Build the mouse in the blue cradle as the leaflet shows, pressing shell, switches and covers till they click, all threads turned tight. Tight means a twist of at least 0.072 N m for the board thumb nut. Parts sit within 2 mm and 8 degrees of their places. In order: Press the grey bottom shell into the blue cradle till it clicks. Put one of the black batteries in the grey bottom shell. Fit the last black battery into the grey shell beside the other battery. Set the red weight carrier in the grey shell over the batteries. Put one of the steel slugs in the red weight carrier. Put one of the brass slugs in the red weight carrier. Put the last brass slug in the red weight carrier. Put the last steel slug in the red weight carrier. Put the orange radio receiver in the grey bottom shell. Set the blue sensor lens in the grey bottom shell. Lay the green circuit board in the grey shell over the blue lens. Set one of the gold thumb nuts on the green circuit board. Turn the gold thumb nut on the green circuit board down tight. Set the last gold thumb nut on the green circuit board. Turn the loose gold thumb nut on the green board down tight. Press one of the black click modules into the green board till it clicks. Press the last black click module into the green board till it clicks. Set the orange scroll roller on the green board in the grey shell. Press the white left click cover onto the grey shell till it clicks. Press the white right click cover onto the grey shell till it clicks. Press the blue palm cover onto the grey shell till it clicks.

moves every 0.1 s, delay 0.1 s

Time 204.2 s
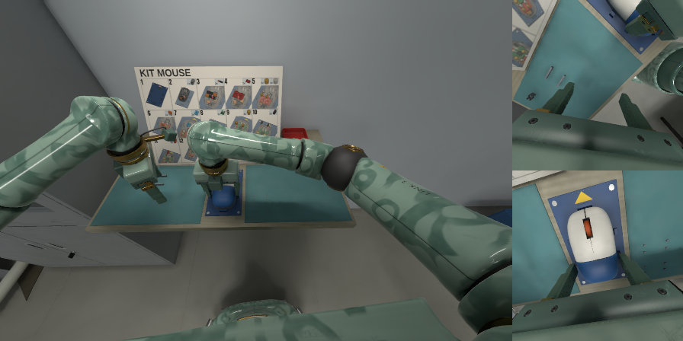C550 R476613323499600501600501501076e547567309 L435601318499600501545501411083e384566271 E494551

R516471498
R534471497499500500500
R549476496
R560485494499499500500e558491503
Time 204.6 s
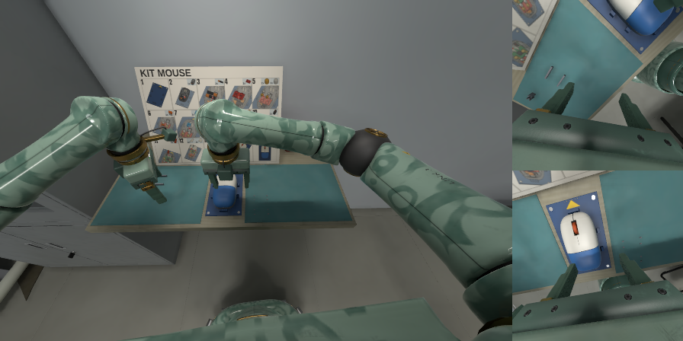C550 R489602322499600501600501501076e561559313 L435601318499600501545501411083e384566271 E494551

R562493493e559498496
R559498494499499499500e556500491
R547500496e544500489
R530501497
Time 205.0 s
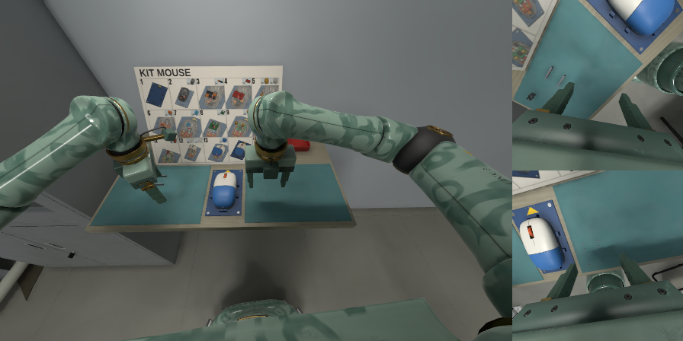C550 R513600320499600501600501503076e584559310 L435601318499600501545501411083e384566271 E494551

R515501498
hold
R502500499
hold
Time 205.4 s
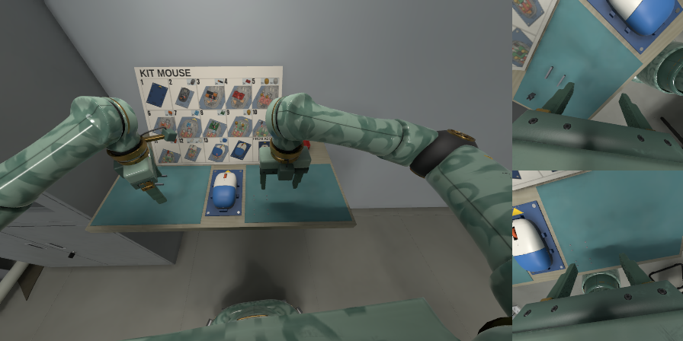C550 R517600319499600501600501503076e588559308 L435601318499600501545501411083e384566271 E494551

hold
hold
hold
hold
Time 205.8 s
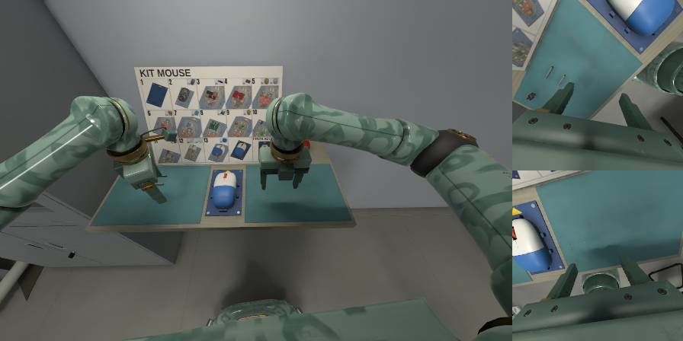C550 R517600319499600501600501503076e588558308 L435601318499600501545501411083e384566271 E494551

hold
hold
hold
hold
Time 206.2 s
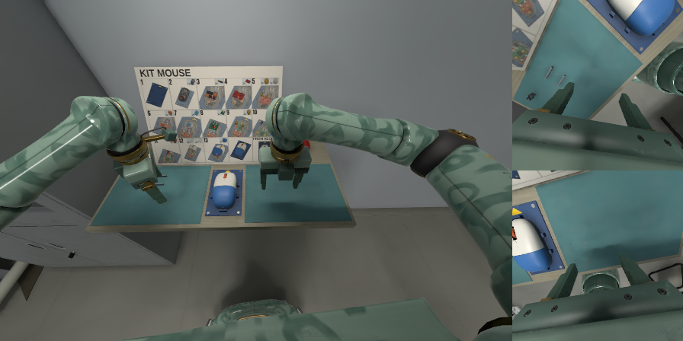C550 R517600319499600501600501503076e588558308 L435601318499600501545501411083e384566271 E494551

done
